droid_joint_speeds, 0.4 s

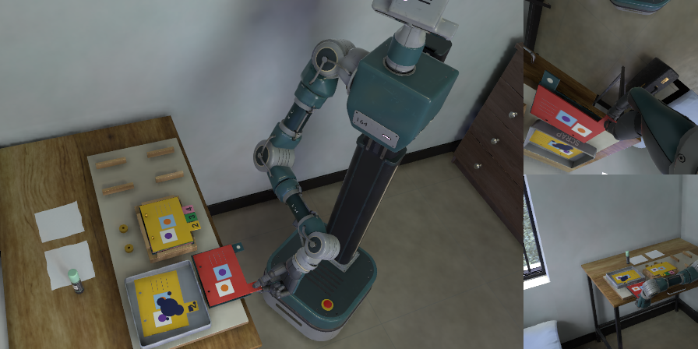R joints 25 10 -66 90 -12 -94 -89, 492 -10 782, 85 -46 -26, -23 13 -97, 0, tips 14 41 124, 19 52 125, 6 52 124, -10 40 64, -21 39 57. Torso joints 743. Base. Camera 1039 298 2010, -54 -35 -77, -64 76 10

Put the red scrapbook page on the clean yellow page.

[0.06, 0.01, -0.11, 0.19, -0.23, -0.24, 0.00, 1.00, 0.000, -0.001, 0.002, 0.002, 0.000, 0.001, 0.000, 0.000, 0.002, 0.000, 0.000, -0.010, -0.001, 0.000, -0.004, 0.000, 0.000, 0.000, 0.000]
